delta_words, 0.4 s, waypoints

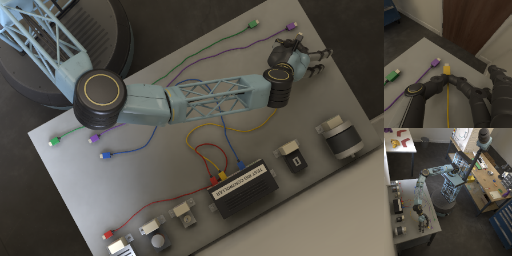R 323 1436 373, 36 72 59, 88 -6 -46, 0, tips 0 -10 175, 30 99 175, 0 9 178, -30 99 175. Base. Camera 1486, 0 100 8, 100 0 0

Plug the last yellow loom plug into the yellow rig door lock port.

R left 12 up 19 near 24 tipaway 1 cw 18 open 1t500515492i500494502m500476487r500495502 B500500500
